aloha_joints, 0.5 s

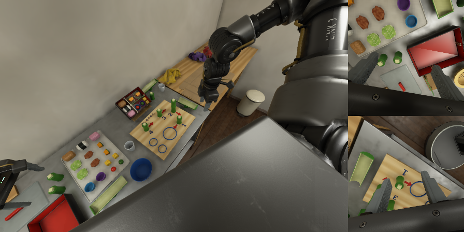R joints -47 133 30 135 -53 4 93, 381 -362 252, 0 1 -100, -94 34 0, 54. L joints 121 59 -129 133 -70 3 -127, 380 376 247, 0 0 -100, -96 29 0, 96. Torso joints 877. Base. Camera 114 -38 712, 50 -28 -82, -49 -87 0
[2.110, 1.021, -2.256, 2.325, -1.230, 0.059, -2.217, 0.88, -0.819, 2.318, 0.522, 2.348, -0.923, 0.063, 1.629, 0.49, 0.877, 0.000, 0.000, 0.000]

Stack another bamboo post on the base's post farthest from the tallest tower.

[2.080, 1.321, -2.313, 2.075, -1.298, -0.010, -2.371, 0.49, -0.819, 2.318, 0.522, 2.348, -0.923, 0.063, 1.628, 0.49, 0.877, 0.000, 0.000, 0.000]
